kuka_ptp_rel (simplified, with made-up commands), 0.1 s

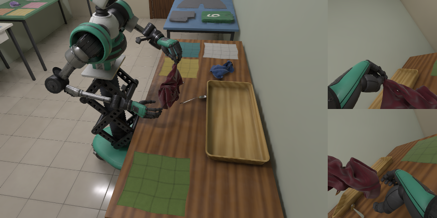R joints -49 10 9 131 58 0 36, 350 -249 891, 76 59 -26, 62 -79 0, 64, tips 15 7 124, 21 87 126, 4 86 126, -12 87 122, -27 90 109. L joints 57 6 -60 117 8 -78 45, 443 -172 1126, 46 -31 -83, -69 47 -55, 0, tips 15 -59 117, 25 -59 126, 4 -53 125, -12 -49 121, -27 -51 110. Torso joints 295. Base. Camera 566 -1150 1680, -14 74 -66, 99 16 -3

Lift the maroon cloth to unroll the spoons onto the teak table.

; hold
